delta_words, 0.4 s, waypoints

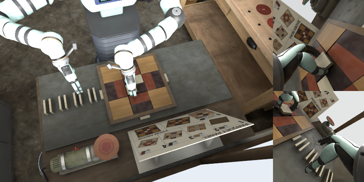R -255 734 367, 0 100 0, 45 0 -89, 81, tips 13 -10 103, 20 90 104, 6 89 106. L 0 798 373, 9 98 17, -31 -13 94, 45, tips 13 -9 105, 20 -66 105, 6 -66 105. Base. Camera 861, 3 91 41, 100 -3 0

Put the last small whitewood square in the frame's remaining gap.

R right 0t500500500i500500500m500500500 L right 1 down 8 near 1 close 14t501489499i500505499m500506499 B500500500
